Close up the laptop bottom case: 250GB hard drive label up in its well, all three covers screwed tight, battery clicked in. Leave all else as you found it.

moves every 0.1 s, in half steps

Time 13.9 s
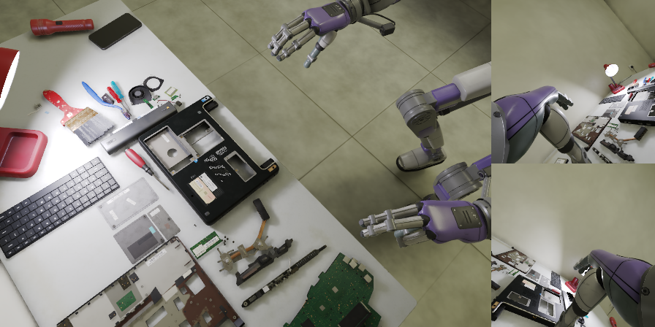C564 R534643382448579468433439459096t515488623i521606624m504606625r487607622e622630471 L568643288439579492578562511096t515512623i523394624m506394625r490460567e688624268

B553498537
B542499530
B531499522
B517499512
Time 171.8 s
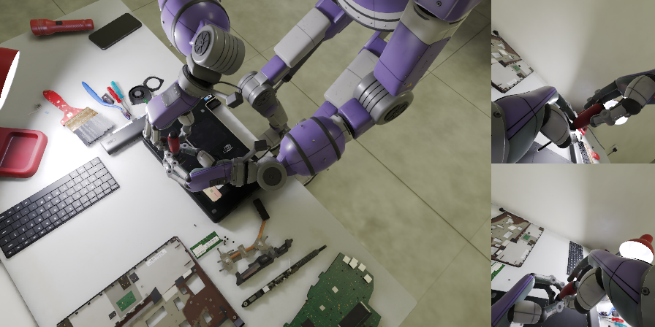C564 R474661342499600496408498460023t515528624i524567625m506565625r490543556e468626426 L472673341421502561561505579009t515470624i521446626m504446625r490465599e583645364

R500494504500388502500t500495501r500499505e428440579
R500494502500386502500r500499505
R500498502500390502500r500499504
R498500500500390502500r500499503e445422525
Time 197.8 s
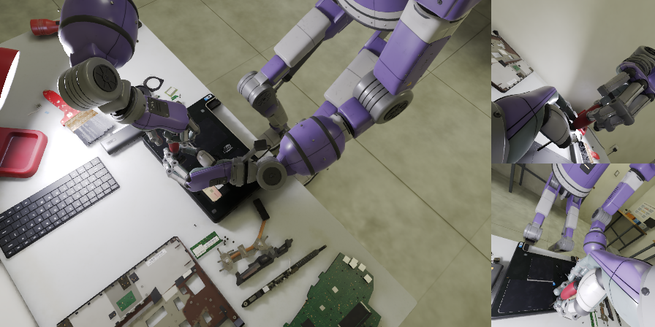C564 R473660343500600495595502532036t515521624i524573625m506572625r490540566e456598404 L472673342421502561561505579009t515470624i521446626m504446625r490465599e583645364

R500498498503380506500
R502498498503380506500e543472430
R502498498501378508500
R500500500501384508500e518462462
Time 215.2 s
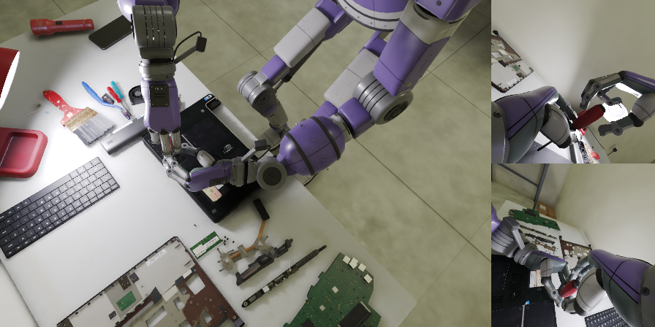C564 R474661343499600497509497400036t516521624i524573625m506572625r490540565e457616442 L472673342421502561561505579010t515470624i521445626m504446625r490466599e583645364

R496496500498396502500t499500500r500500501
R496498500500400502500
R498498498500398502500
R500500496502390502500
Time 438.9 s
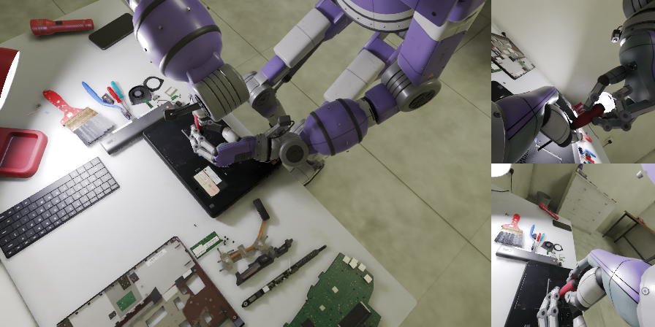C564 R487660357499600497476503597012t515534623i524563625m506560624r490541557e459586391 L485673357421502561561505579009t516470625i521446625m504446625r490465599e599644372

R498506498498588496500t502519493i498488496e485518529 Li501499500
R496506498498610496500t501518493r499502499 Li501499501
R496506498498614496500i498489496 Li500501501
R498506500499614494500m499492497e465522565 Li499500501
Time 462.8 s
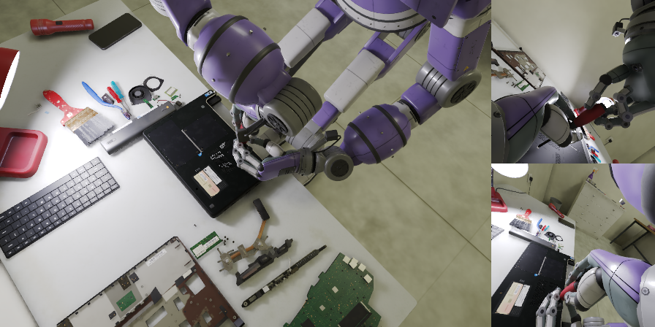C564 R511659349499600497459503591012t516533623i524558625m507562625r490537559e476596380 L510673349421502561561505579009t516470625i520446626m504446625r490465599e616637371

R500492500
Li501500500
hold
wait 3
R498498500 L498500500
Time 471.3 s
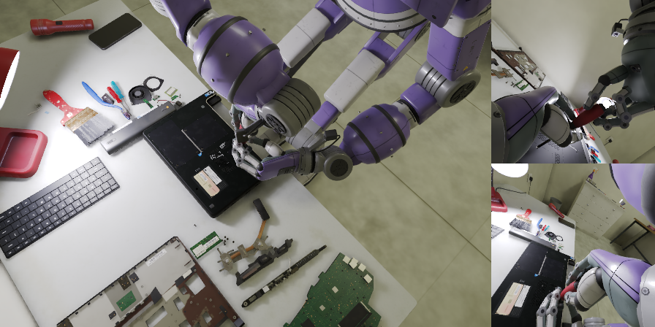C564 R511660349499600497459503591012t516533623i524558625m507562625r490537559e476596380 L509673349421502561561505579009t516470625i521446626m504446625r490466599e616637371

hold
Lr501499500
Li500500501r501498500
hold
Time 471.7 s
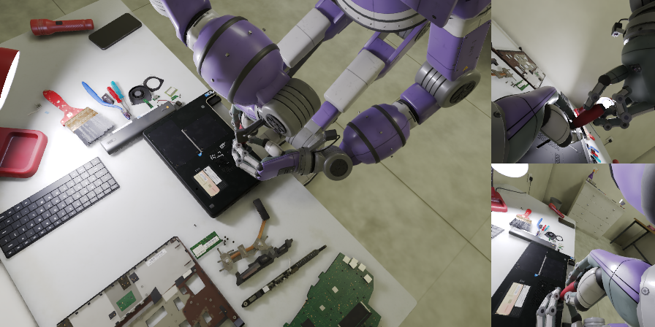C564 R511660349499600497459503591012t516533623i524558625m507562625r490537559e476596380 L509673349421502561561505579009t516470625i520445625m504446625r491465599e616637371

Lr500499500
Lr499501500
R500504500500508500500
R498504500500546498500 L500500498
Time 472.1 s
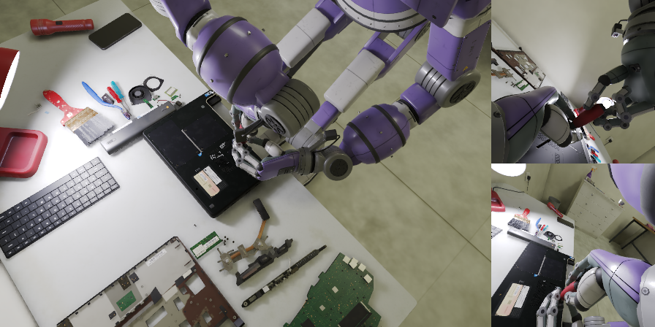C564 R511660349499600497464503593012t516533623i524558625m507562625r490537559e476597380 L509673349421502561561505579009t516470625i521446626m504446625r490465599e616637371

R498504500498588496500e479522526
R496504500498610496500
R496506502498614496500e455512544 L498500498
R498506502501616494500
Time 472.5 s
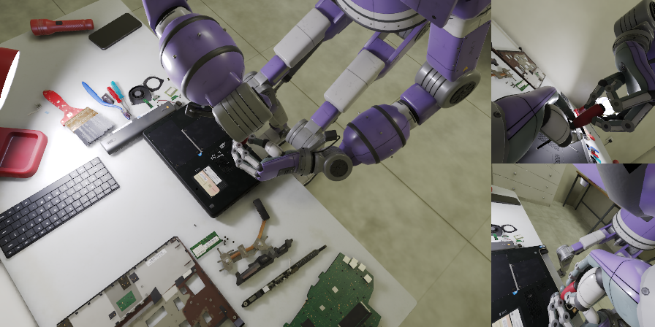C564 R510660349499600496540504591012t516533623i524558625m506562625r490537559e470600387 L509672349421502561561505579009t516470625i521446626m504446625r490465599e616637371

R498506500501614494500e449520567
R498506502499614494500 L500502498
R498506502498612496500
R500506500500612496500 L498500498
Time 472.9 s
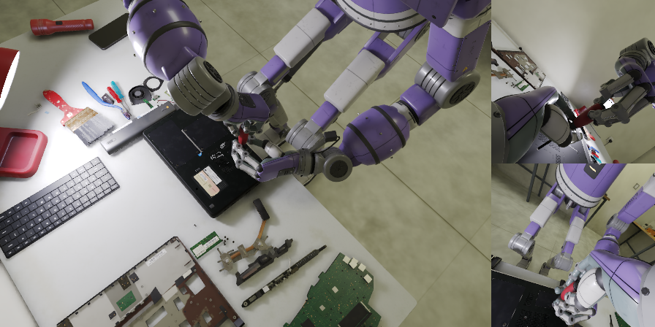C564 R510660349499600496591502542012t516533623i524558625m506562625r490537559e460605403 L509673348421502561561505579009t516470625i521446626m504446625r490465599e615637371

R500508500501614494500 L498500498
R500508500499616494500
R502508502498614496500
R504508502498614496500
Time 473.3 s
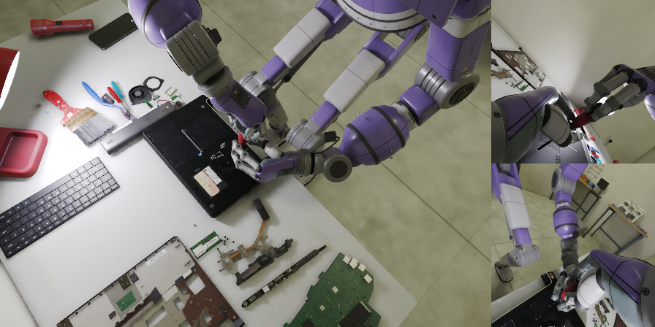C564 R511660349499600496588499453011t516533623i524558625m506562625r490537559e455611423 L509673348421502561561505579009t516470625i521446626m504446625r490465599e615638370

R504508500499612494500
R502508500499614494500e548568565
R502508500498614496500
R502506498498614496500
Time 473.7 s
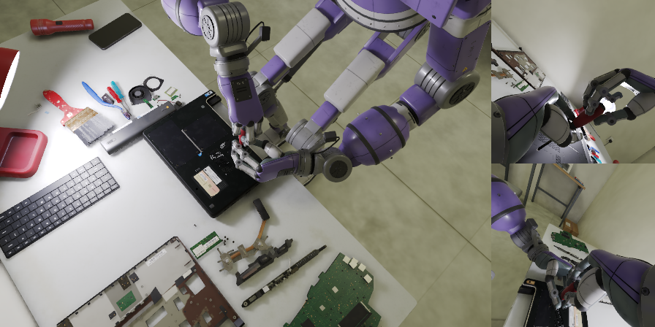C564 R511660349500600495526496403011t516533623i524558625m506562625r490537559e463624436 L509673348421502561561505579009t516470625i521446626m504446625r490465599e615638370

R500506496500614496500
R500508496500616496500
R500508498500614498500e620560468
R500506498500614498500e619544454
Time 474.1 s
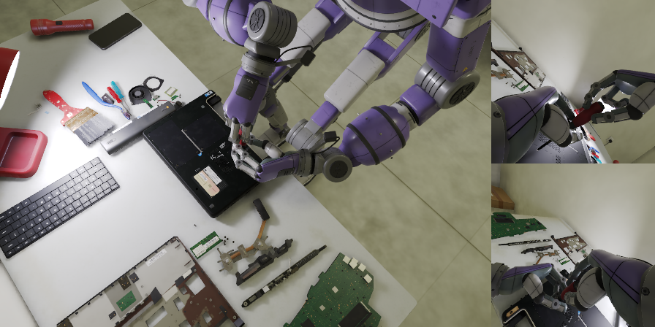C564 R511660348500600495446496416011t516533623i524558625m506562625r490537559e486639434 L509673348421502561561505579009t516470625i521446626m504446625r490466599e615637370

R500506498500606498500
R502506500500568498500
R502506502500528500500
hold
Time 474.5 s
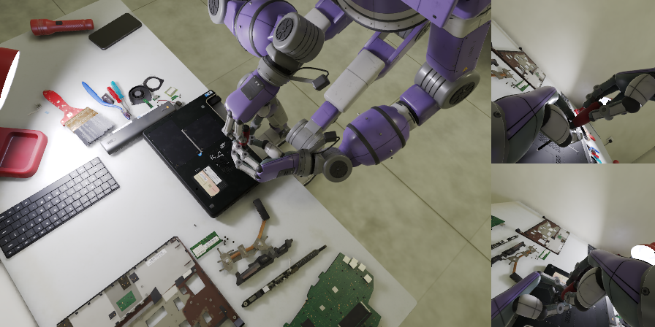C564 R511660348499600495417497444011t516533623i524558625m506562625r490537559e502643427 L509673348421502561561505579009t516470625i521446626m504446625r490466599e615637370

hold
R500506500502500500500t500516494i498493497m500490496
Rt500506498i499498499m500496499
R500506500502498500500t500499500i500501500m500501500
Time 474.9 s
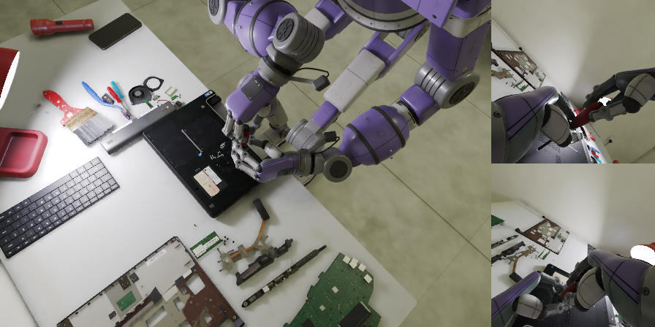C564 R511660348499600495417497444013t516532623i524558624m507562625r490537559e502643426 L509673348421502561561505579009t516470625i521446626m504446625r490466599e615637370

Rt500499500
R498506500500498500500t500499500i500502500m500502500
R498502500500490500500t500498500i500503500m500502500
R498496502500456502500t500495500i500508500m500506500r500500501e447492523
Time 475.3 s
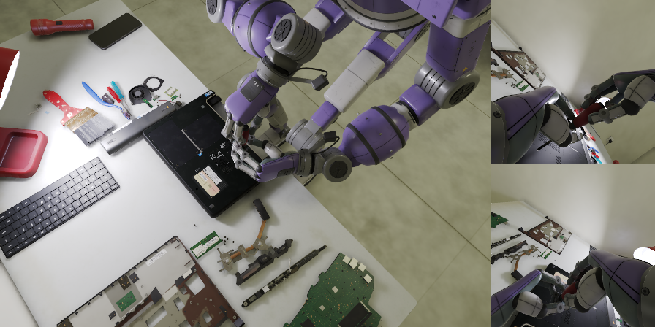C564 R511661348499600496421497438018t516530623i524561624m507565625r490537559e501643427 L509673348421502561561505579009t516470625i521446626m504446625r490466599e615637370

R497492506500418504500t499489501i500513501m500511500r500501504
R495490508500396504500m500508500e383462549
R495488506502390502500r500502504e377444542
R498492504502388502500i500503500r500502503e383432528
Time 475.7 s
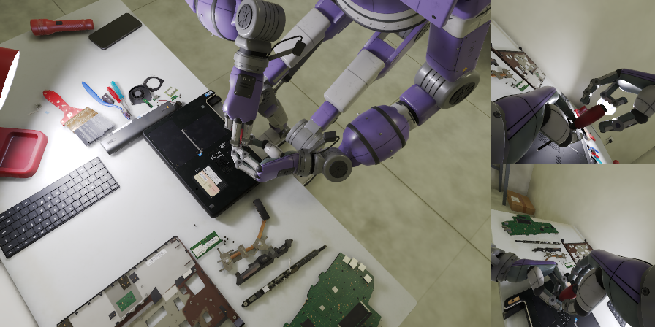C564 R510659349498600496474496404038t515520624i524573625m507574625r490539563e480636435 L509673348421502561561505579009t516470625i521446626m504446625r490466599e615638370

R498494502500386502500r500501503e390424513
R498498502500388502500r500501502
R498498500502388502500
R498498500502388502500
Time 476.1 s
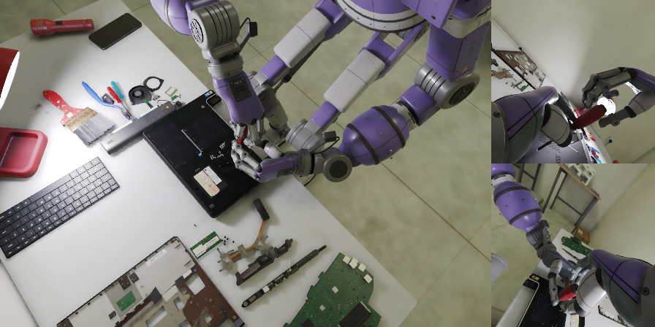C564 R510659349498600496561498421040t515519624i524574625m507574625r490540566e460620434 L509673348421502561561505579009t516470625i521446626m504446625r490466599e615638370

R498498498502390500500
R498498498502388500500
R498498498502388502500
R500498498502386502500
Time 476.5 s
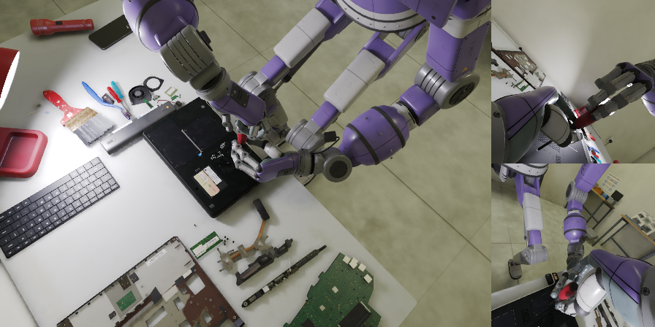C564 R510659349499600496599500489040t515519624i524574625m507574625r490540566e455609419 L509673348421502561561505579009t516470625i521446626m504446625r490466599e615638370

R502498498502386502500
R502500498502386504500
R502500498502386504500
R502498498502388504500
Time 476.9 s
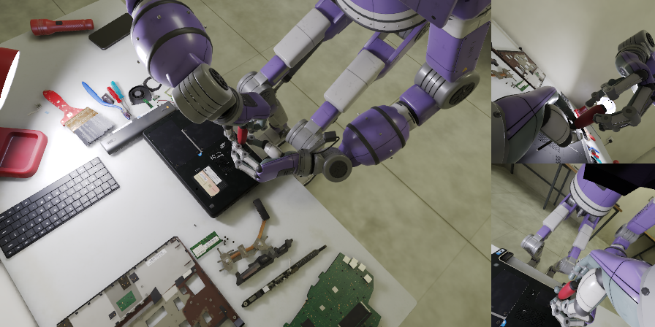C564 R510659349500600496575502566040t515519624i524574625m507574625r490540566e462605399 L509673348421502561561505579009t516470625i521446626m504446625r490466599e615638370

R502498498501388506500e548462418
R502500498501388506500e546454426
R502500500501386506500
R500498500501388506500
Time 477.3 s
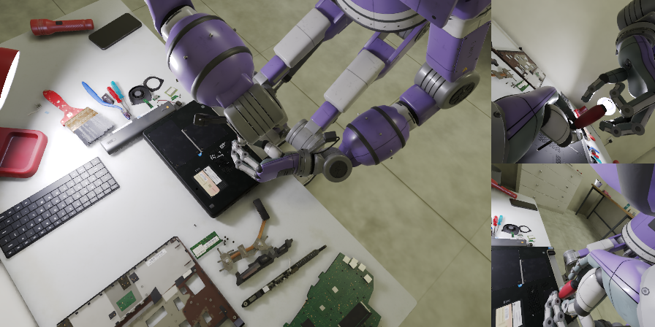C564 R510659348500600496513504599040t515519624i524574625m507574625r490540566e471597384 L509673348421502561561505579009t516470625i521446626m504446625r490466599e615638370

R500498500501396506500
R502500500502428504500e522492482
R502500500500462502500
R500500500500486502500
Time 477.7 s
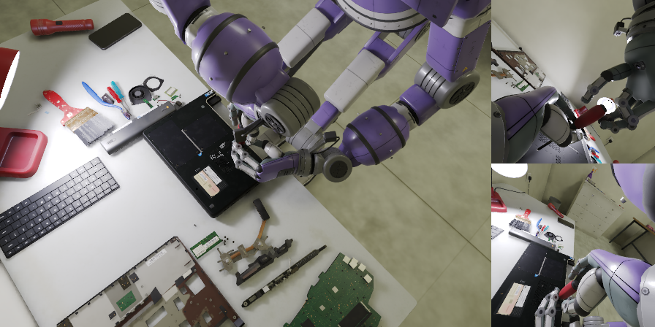C564 R510659349500600497460503592040t515519624i524574625m507574625r490540566e476594379 L509673348421502561561505579009t516470625i521446626m504446625r490466599e615637370

Re502506500
hold
hold
R500500498t500503500i500497500m500498500
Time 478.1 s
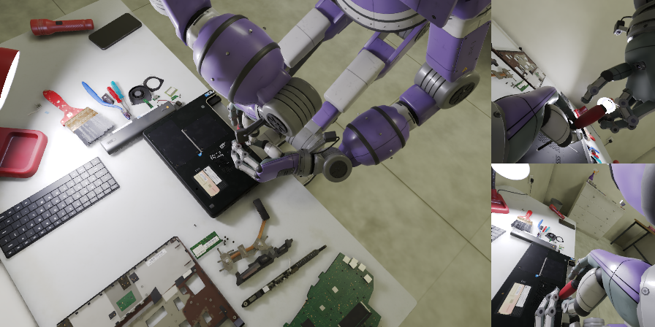C564 R510659349499600497459502591040t515519624i524574625m507574625r490540566e476595379 L509673348421502561561505579009t516470625i521446626m504446625r490466599e615638370

R500502498t500509500i500492500m500492500
R500504498t500512500i500488500m500489500
R500504498500502500500t500508500i500491500
R500504498t501510498i499495499m499495499r500500499
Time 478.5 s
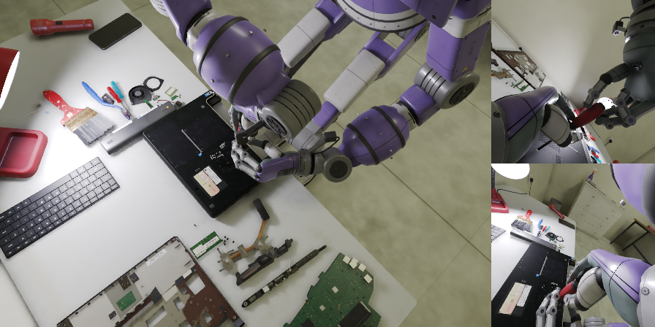C564 R510659348499600497459502591018t515530624i524563625m507563625r490540566e477595379 L509673348421502561561505579009t516470625i521446626m504446625r490466599e615638370

R502504500t499500500i500498500m500499500r499500500
R502506500t500506498i499496499m500496499
R500506500t502522492i498487496m499489495r500500498
R498504500500502500500t505537482i497481492m499482491r501500497
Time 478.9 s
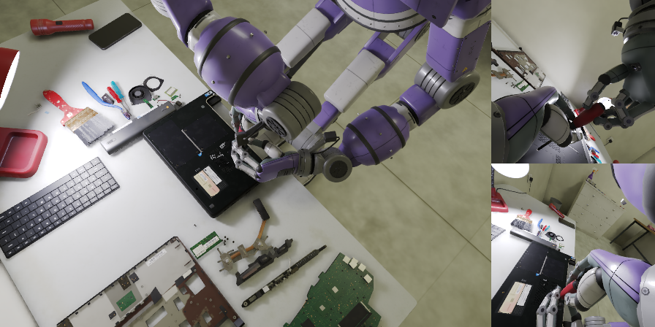C564 R510660348499600497459502591014t515532624i523561625m506562624r490540565e477596379 L509673348421502561561505579009t516470625i521446626m504446625r490466599e615638370

R500504500t505539479i497479491m499481490
R500504500m499481491r500500497
R502504500t505538480r500500497
R502504500500502500500t505535482i496481492
